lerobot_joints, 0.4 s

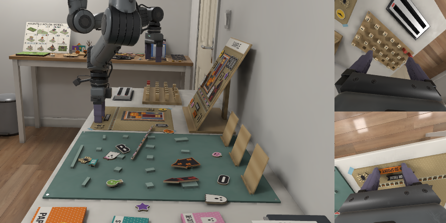R joints -8 18 -81 89 16 -70 97, 54 4 814, 0 0 -100, 50 87 0, 61. L joints 0 0 2 101 0 -101 -2, 430 259 992, 0 0 -100, 0 100 0, 94. Torso joints 738. Base. Camera -387 -1173 1214, 52 81 -29, 85 -53 4
{"right_j1.pos": -8.1, "right_j2.pos": 17.5, "right_j3.pos": -80.9, "right_j4.pos": 89.3, "right_j5.pos": 15.5, "right_j6.pos": -70.1, "right_j7.pos": 96.8, "right_grip.pos": 65, "left_j1.pos": -0.2, "left_j2.pos": 0.0, "left_j3.pos": 1.9, "left_j4.pos": 101.3, "left_j5.pos": -0.1, "left_j6.pos": -101.1, "left_j7.pos": -1.8, "left_grip.pos": 100, "t1.pos": 738.4, "forward.pos": 0.0, "left.pos": 0.0, "turn_left.pos": 0.0}

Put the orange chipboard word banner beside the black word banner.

{"right_j1.pos": -8.0, "right_j2.pos": 17.6, "right_j3.pos": -81.1, "right_j4.pos": 89.3, "right_j5.pos": 15.7, "right_j6.pos": -70.0, "right_j7.pos": 96.7, "right_grip.pos": 81, "left_j1.pos": -0.2, "left_j2.pos": 0.0, "left_j3.pos": 2.0, "left_j4.pos": 101.4, "left_j5.pos": -0.1, "left_j6.pos": -101.2, "left_j7.pos": -1.8, "left_grip.pos": 100, "t1.pos": 738.4, "forward.pos": -0.1, "left.pos": -0.1, "turn_left.pos": 0.0}
